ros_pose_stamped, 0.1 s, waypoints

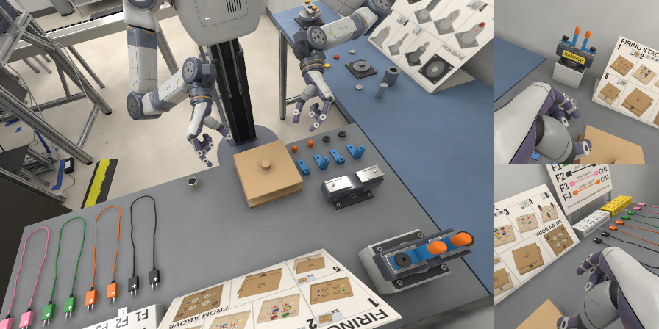R 564 -142 186, 64 38 -67, 50 -86 0, 47, tips 14 4 124, 15 89 126, 6 43 74, -10 40 66, -21 39 60. L 561 104 195, 44 -68 -59, -84 -55 0, 21, tips 15 -22 124, 15 -72 126, 6 -43 74, -10 -40 66, -22 -39 59. Base. Camera 939 -105 665, -54 4 -84, 27 95 -13
right_pose: {position: {x: 0.5643, y: -0.1420, z: 0.1863}, orientation: {x: -0.881, y: -0.238, z: -0.394, w: 0.107}}
right_gripper: {position: 0.0470}
right_thumb: {thumb_x: 0.0145, thumb_y: 0.0042, thumb_z: 0.1242}
right_index: {index_x: 0.0150, index_y: 0.0891, index_z: 0.1257}
right_middle: {middle_x: 0.0060, middle_y: 0.0434, middle_z: 0.0739}
right_ring: {ring_x: -0.0098, ring_y: 0.0404, ring_z: 0.0658}
right_little: {little_x: -0.0210, little_y: 0.0389, little_z: 0.0595}
left_pose: {position: {x: 0.5607, y: 0.1039, z: 0.1947}, orientation: {x: 0.783, y: -0.425, z: 0.399, w: 0.215}}
left_gripper: {position: 0.0209}
left_thumb: {thumb_x: 0.0149, thumb_y: -0.0217, thumb_z: 0.1244}
left_index: {index_x: 0.0154, index_y: -0.0719, index_z: 0.1257}
left_middle: {middle_x: 0.0061, middle_y: -0.0433, middle_z: 0.0741}
left_ring: {ring_x: -0.0102, ring_y: -0.0397, ring_z: 0.0656}
left_little: {little_x: -0.0217, little_y: -0.0394, little_z: 0.0592}
base: {forward: 0.0000, left: 0.0000, turn_left: 0.000}

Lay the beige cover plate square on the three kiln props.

right_pose: {position: {x: 0.5583, y: -0.1871, z: 0.2008}, orientation: {x: -0.886, y: -0.219, z: -0.396, w: 0.098}}
right_gripper: {position: 0.0471}
right_thumb: {thumb_x: 0.0146, thumb_y: 0.0040, thumb_z: 0.1241}
right_index: {index_x: 0.0151, index_y: 0.0893, index_z: 0.1257}
right_middle: {middle_x: 0.0059, middle_y: 0.0435, middle_z: 0.0738}
right_ring: {ring_x: -0.0098, ring_y: 0.0404, ring_z: 0.0650}
right_little: {little_x: -0.0216, little_y: 0.0390, little_z: 0.0591}
left_pose: {position: {x: 0.5615, y: 0.1033, z: 0.1937}, orientation: {x: 0.783, y: -0.425, z: 0.399, w: 0.215}}
left_gripper: {position: 0.0210}
left_thumb: {thumb_x: 0.0151, thumb_y: -0.0213, thumb_z: 0.1244}
left_index: {index_x: 0.0153, index_y: -0.0715, index_z: 0.1256}
left_middle: {middle_x: 0.0060, middle_y: -0.0435, middle_z: 0.0741}
left_ring: {ring_x: -0.0102, ring_y: -0.0397, ring_z: 0.0653}
left_little: {little_x: -0.0215, little_y: -0.0400, little_z: 0.0587}
base: {forward: 0.0001, left: 0.0000, turn_left: 0.000}
